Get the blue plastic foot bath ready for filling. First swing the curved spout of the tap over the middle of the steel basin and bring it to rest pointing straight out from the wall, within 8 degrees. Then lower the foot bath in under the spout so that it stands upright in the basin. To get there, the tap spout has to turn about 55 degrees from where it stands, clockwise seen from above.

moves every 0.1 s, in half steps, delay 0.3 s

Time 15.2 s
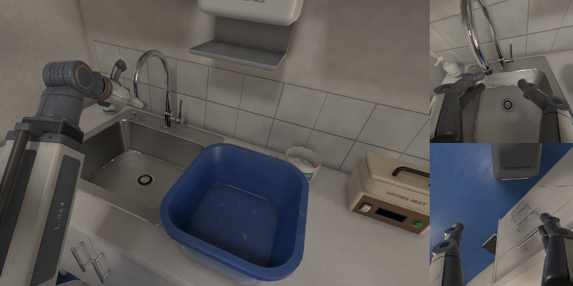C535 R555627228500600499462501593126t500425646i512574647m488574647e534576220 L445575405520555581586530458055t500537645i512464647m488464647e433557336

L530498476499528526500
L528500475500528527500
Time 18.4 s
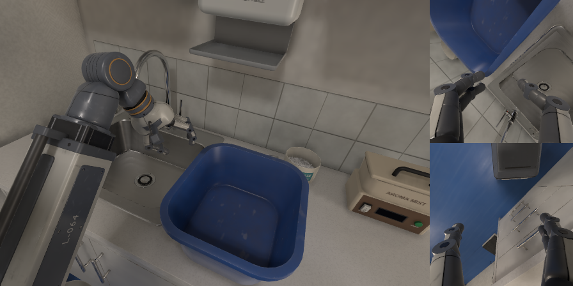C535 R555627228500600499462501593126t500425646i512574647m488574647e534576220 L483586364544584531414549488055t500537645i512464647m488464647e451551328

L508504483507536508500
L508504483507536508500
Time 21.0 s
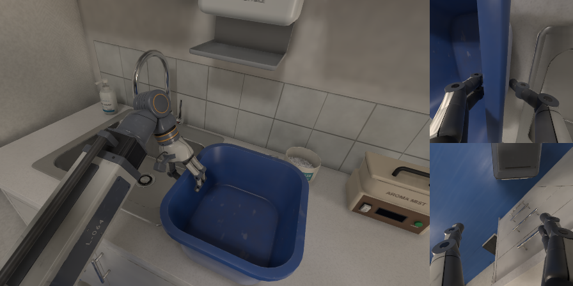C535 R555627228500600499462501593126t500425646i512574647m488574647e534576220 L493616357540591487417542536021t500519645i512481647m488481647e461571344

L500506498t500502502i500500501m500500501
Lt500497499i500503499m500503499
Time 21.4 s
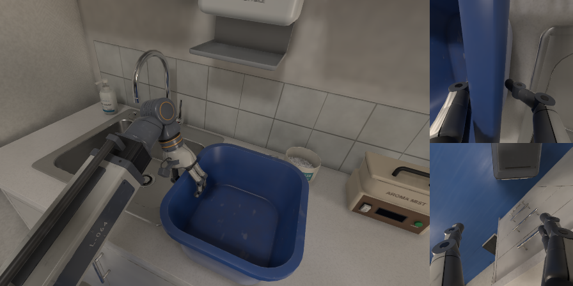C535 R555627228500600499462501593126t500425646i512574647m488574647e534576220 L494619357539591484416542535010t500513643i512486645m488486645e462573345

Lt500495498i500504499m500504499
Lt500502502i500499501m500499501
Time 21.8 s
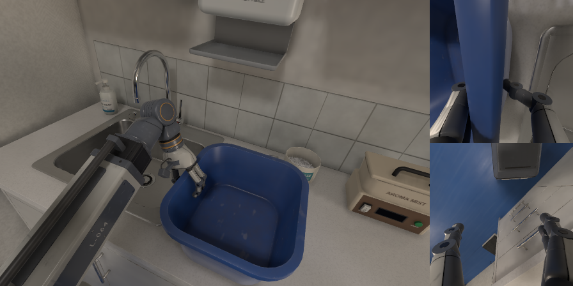C535 R555627228500600499462501593126t500425646i512574647m488574647e534576220 L494620357539591484416542535002t500509643i512490645m488490645e462574345

Lt500480489i500516493m500516493
Lt500481489i500516492m500516492
Li500516492m500517492
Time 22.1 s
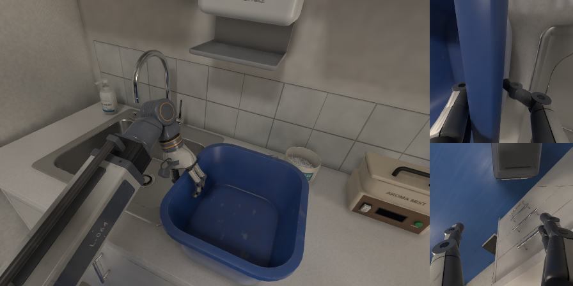C535 R555627228500600499462501593126t500425646i512574647m488574647e534576220 L494620357539591484416542535000t500507642i512492644m488492644e462574345

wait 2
L497490495498496500500
L494482491498492498500
L489470485501488496500
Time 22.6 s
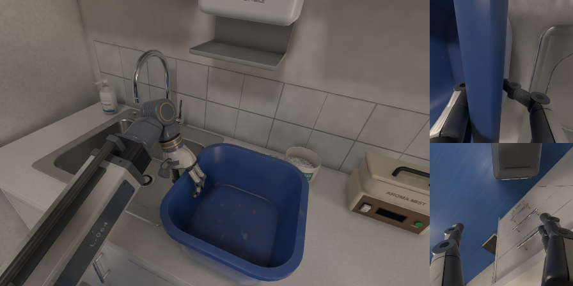C535 R555627228500600499462501593126t500425646i512574647m488574647e534576220 L494620357539591484416542535000t500506642i512492644m488492645e462574345

L486460481499482496500
L485454476499480496500
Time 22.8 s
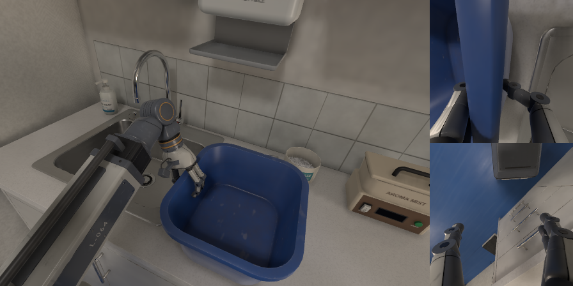C535 R555627228500600499462501593126t500425646i512574647m488574647e534576220 L494619357539591484416542533000t500506642i512492644m488492645e462573345

L487454477497480493500i500514494m500515493
L489458483498484491500
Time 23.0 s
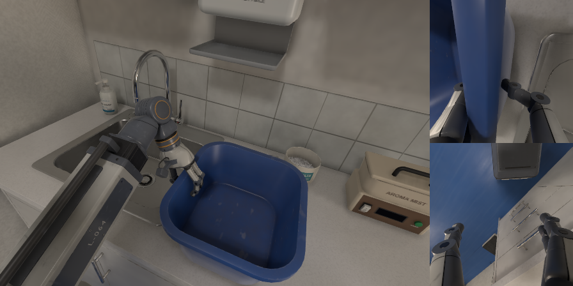C535 R555627228500600499462501593126t500425646i512574647m488574647e534576220 L493615355541590487414543527000t500508643i512494644m488493645e460571341

L492468490498490491500
L495482495497496493500t500478488i500514493
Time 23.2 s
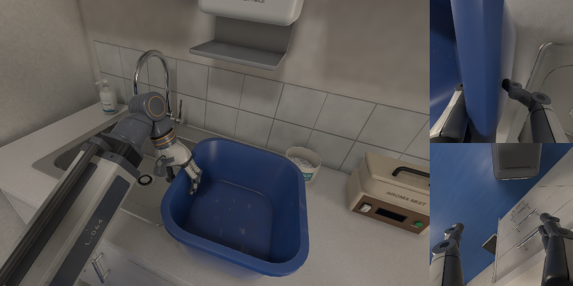C535 R555627228500600499462501593126t500425646i512574647m488574647e534576220 L491611352542590491412543521000t500508643i512494644m488494644e458567337

hold
hold
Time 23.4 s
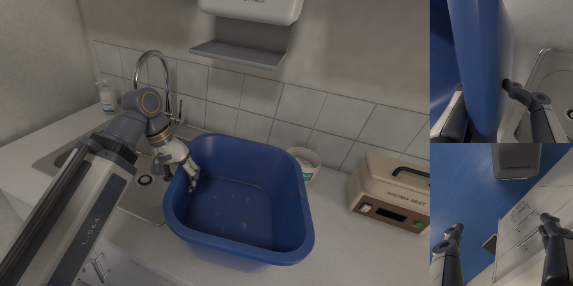C535 R555627228500600499462501593126t500425646i512574647m488574647e534576220 L491608351543590492412544517000t500508643i512494645m488494645e457565336

hold
hold
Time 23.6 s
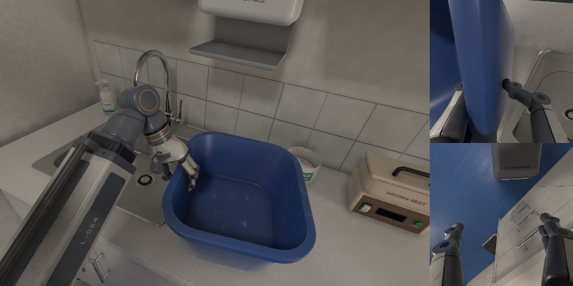C535 R555627228500600499462501593126t500425646i512574647m488574647e534576220 L490607351543590492412544516000t500508643i512494645m488494645e457565336

L501494506499498494500
L500494518499496494500
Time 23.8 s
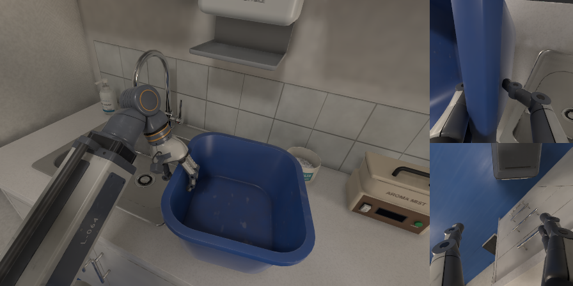C535 R555627228500600499462501593126t500425646i512574647m488574647e534576220 L490607351543590492412544516000t500509643i512494645m488494645e457565336

L491494535499492494500
L474494546500488492500
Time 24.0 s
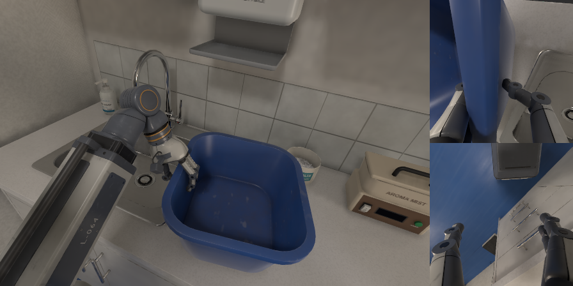C535 R555627228500600499462501593126t500425646i512574647m488574647e534576220 L491607352543590492411544516000t500509643i512494645m488494645e457565336

L443496539498484489500
L413498525498482489500
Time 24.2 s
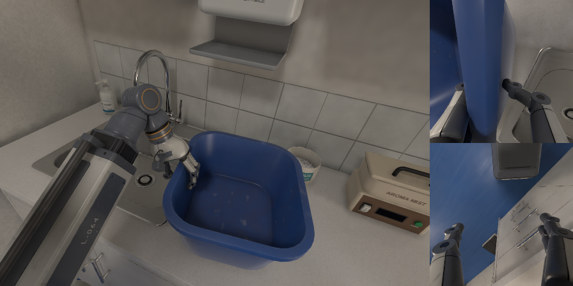C535 R555627228500600499462501593126t500425646i512574647m488574647e534576220 L491607354543590493411544515000t500509643i512494645m488494645e457565337

L400502520500482492500
L401506524501480494500
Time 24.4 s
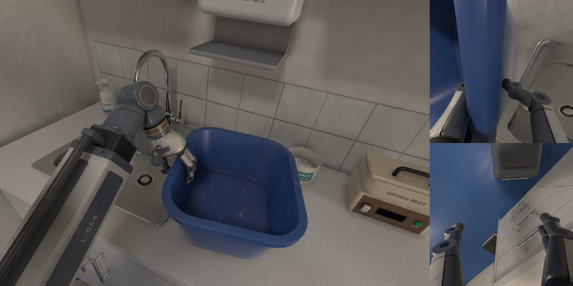C535 R555627228500600499462501593126t500425646i512574647m488574647e534576220 L487607359544590495411544511000t500509643i512494645m488494645e456565341

L405510535501478494500
L409512542499476494500
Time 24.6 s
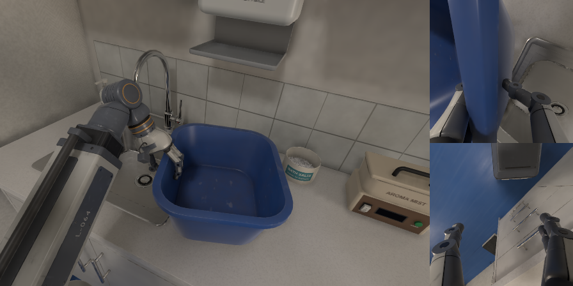C535 R555627228500600499462501593126t500425646i512574647m488574647e534576220 L477608362546589497411546504000t500509643i512494645m488495645e448566342

L412510549499472496500
L414504551501466496500
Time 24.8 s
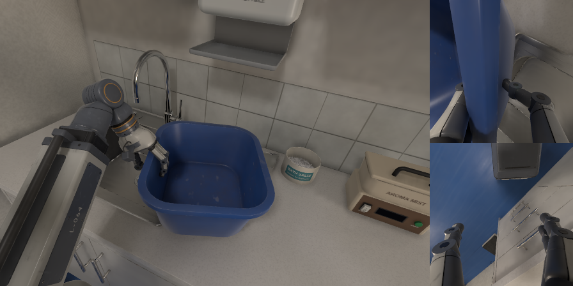C535 R555627228500600499462501593126t500425646i512574647m488574647e534576220 L465610366546589502411546496000t500509643i512494645m488494645e436568343

L415498545501464496500
L417496536501462494500
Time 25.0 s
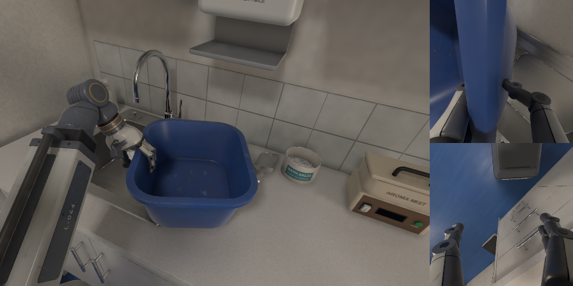C535 R555627228500600499462501593126t500425646i512574647m488574647e534576220 L455612371546589506412546487000t500509643i512494645m488494645e429569345

L418494519501460494500
L418494509501460494500
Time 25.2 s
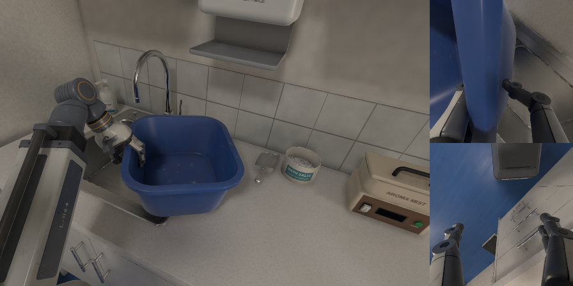C535 R555627228500600499462501593126t500425646i512574647m488574647e534576220 L446612377544589512414546476000t500509643i512494645m488494645e423569347

L419492507503460497500
L420492512503460497500
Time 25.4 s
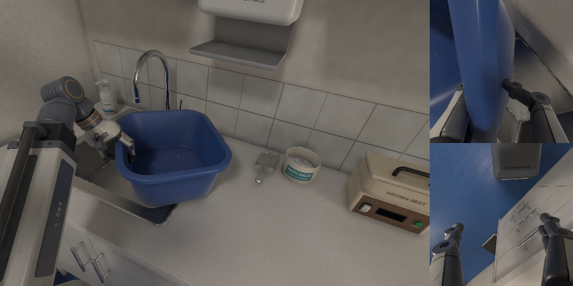C535 R555627228500600499462501593126t500425646i512574647m488574647e534576220 L440612379543589516418546466000t500509643i512494645m488494645e420569347

L426494519503462497500
L433496525503462495500
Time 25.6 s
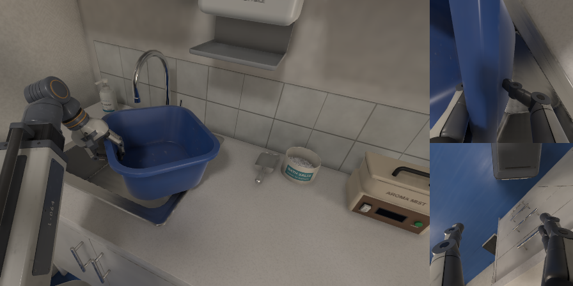C535 R555627228500600499462501593126t500425646i512574647m488574647e534576220 L431612380540589522423546455000t500509643i512494645m488494645e414569346

L445498519503462497500
L454502513503462497500
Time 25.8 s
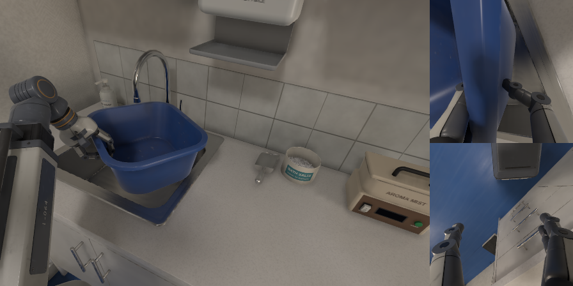C535 R555627228500600499462501593126t500425646i512574647m488574647e534576220 L423612382536589527431545444000t500509643i512494645m488494645e409569344

L470516508502468498500
L487528505502478498500
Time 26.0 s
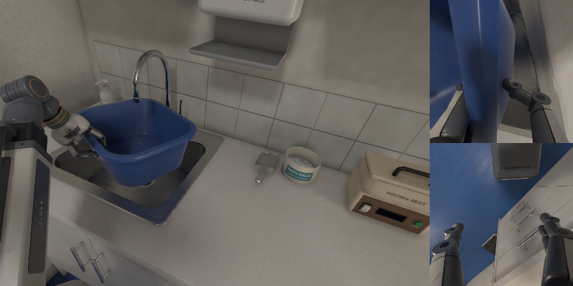C535 R555627228500600499462501593126t500425646i512574647m488574647e534576220 L414613385531589532441545433000t500509643i512494645m488495645e404569345

L502528502502488498500
L506518501m500512493
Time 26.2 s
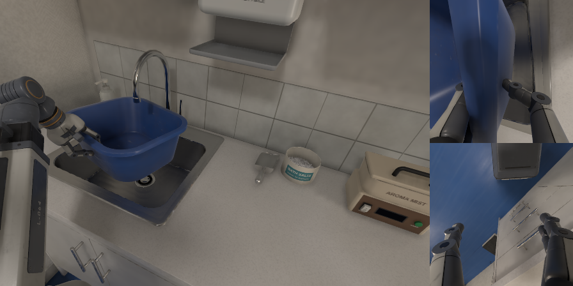C535 R555627228500600499462501593126t500425646i512574647m488574647e534576220 L411615387526590535450544425000t500509643i512494645m488495645e403570344

L504506499
L503496497
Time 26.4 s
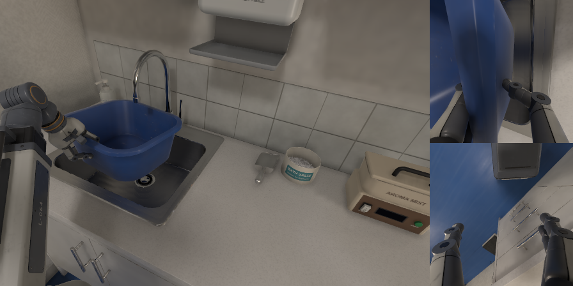C535 R555627228500600499462501593126t500425646i512574647m488574647e534576220 L410618387524590535453543423000t500509643i512494645m488495645e404572344

hold
L500492498509500498500
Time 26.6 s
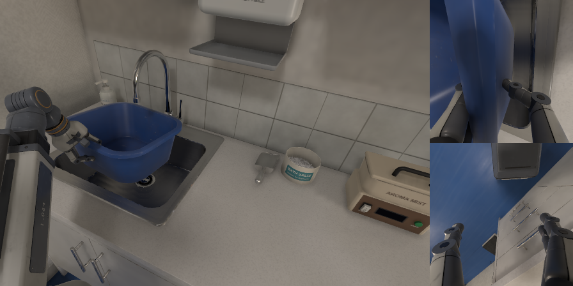C535 R555627228500600499462501593126t500425646i512574647m488574647e534576220 L411620388523591535454542422000t500509643i512494645m488495645e405574344

hold
L499494496509500498500
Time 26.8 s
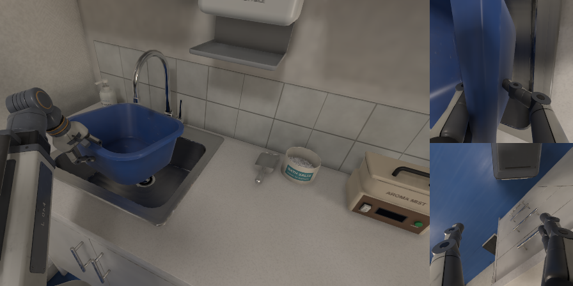C535 R555627228500600499462501593126t500425646i512574647m488574647e534576220 L411620387524591535454542422000t500509643i512494645m488494645e405574344

L499494496
hold
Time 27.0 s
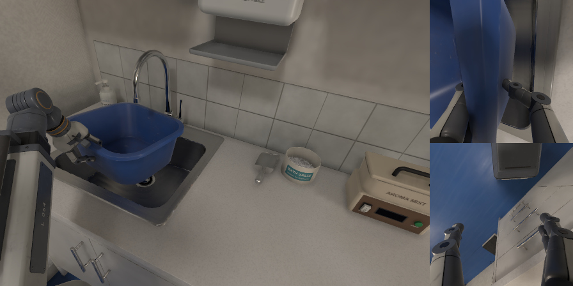C535 R555627228500600499462501593126t500425646i512574647m488574647e534576220 L411620388523590536453543423000t500509643i512494645m488494645e405575344

hold
L503498497
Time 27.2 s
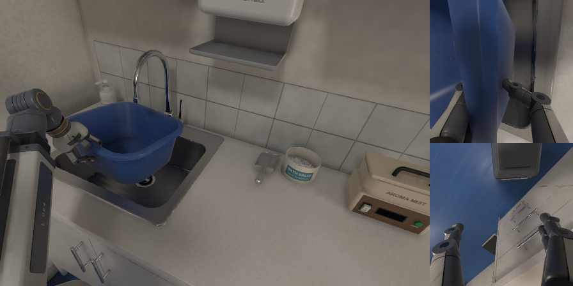C535 R555627228500600499462501593126t500425646i512574647m488574647e534576220 L411621387523590537453543423000t500509643i512494645m488494645e406575343

L503504495504498499500
L508514493500494500500
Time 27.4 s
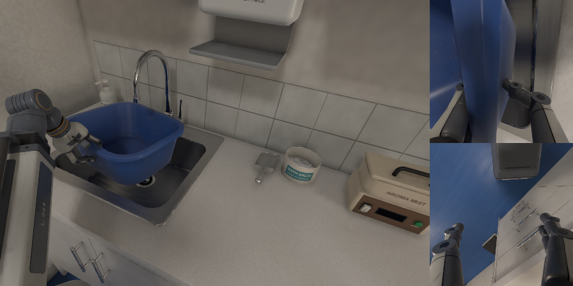C535 R555627228500600499462501593126t500425646i512574647m488574647e534576220 L411620388523590537453543423000t500509643i512494645m488494645e406575343

L509524494495492503500
L511534494491490504500
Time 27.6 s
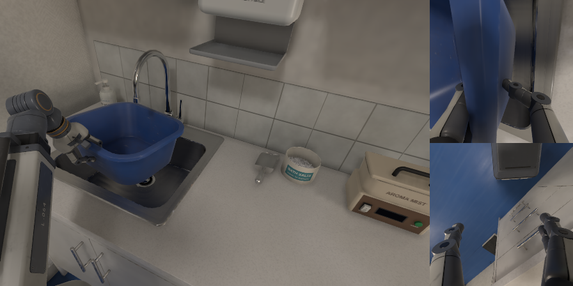C535 R555627228500600499462501593126t500425646i512574647m488574647e534576220 L411621387523590537453543423000t500509643i512494645m488494645e406575343

L513536495487488505500
L513536495484488507500
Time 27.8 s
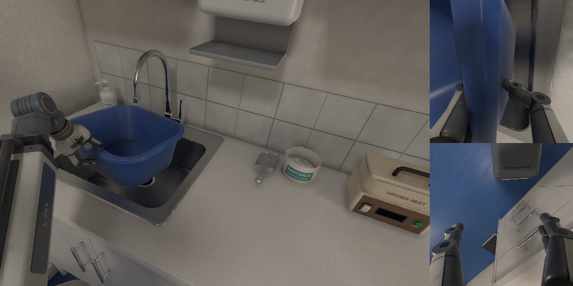C535 R555627228500600499462501593126t500425646i512574647m488574647e534576220 L412625387519592534455539420000t500509643i512494645m488494645e408577344

L513534499484490509500
L512534501486492507500
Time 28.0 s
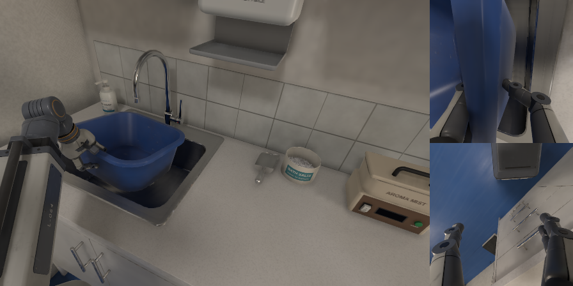C535 R555627228500600499462501593126t500425646i512574647m488574647e534576220 L414629386515595528457532415000t500509643i512494645m488494645e411580346

L511532504489494506500
L509532506491496504500
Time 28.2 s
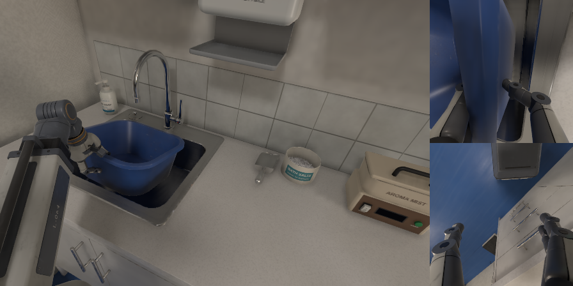C535 R555627228500600499462501593126t500425646i512574647m488574647e534576220 L415633386512597523459526412000t500509643i512494645m488494645e413581348

L505530507495500503500
L503532507498500500500
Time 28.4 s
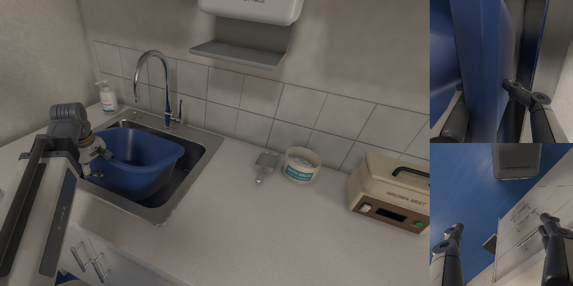C535 R555627228500600499462501593126t500425646i512574647m488574647e534576220 L416637387508598516461518410000t500509643i512494645m488494645e416583352

L503534505498500500500
L503534505i500515492m500515492
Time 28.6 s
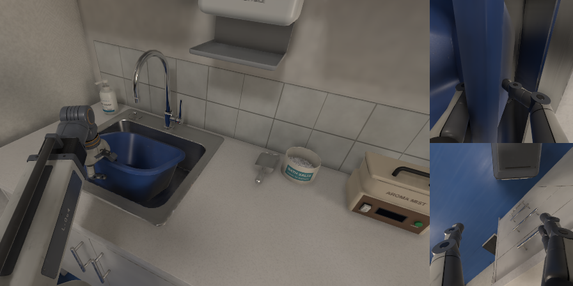C535 R555627228500600499462501593126t500425646i512574647m488574647e534576220 L417642388505599511461513409000t500507643i512493645m488493645e418587357

L503532503
L502530502
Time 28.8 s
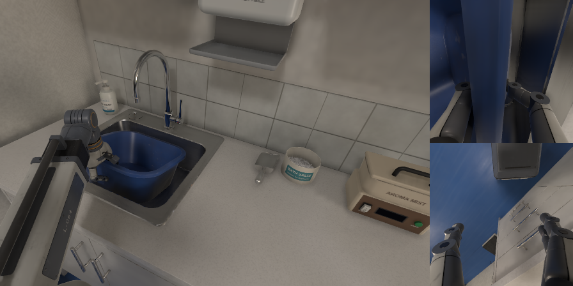C535 R555627228500600499462501593126t500425646i512574647m488574647e534576220 L417645388505599511461512408000t500507643i512493645m488493645e418589357

L502526502
L502524502
